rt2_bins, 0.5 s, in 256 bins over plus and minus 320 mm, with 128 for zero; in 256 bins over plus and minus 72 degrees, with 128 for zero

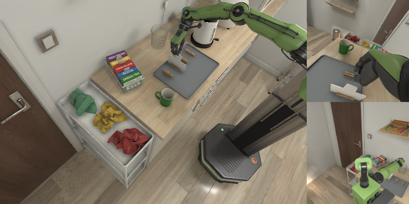R 246 -685 165, 1 23 -97, 100 9 3, 6, tips 16 38 122, 24 59 124, 6 60 123, -10 40 64. Base. Camera 1014 -150 1049, -40 -34 -85, -76 64 10

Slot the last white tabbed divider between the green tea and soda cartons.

0 121 127 128 126 129 134 212 128 127 128 128 128 128 128 128 128 128 128 128 128 128 128
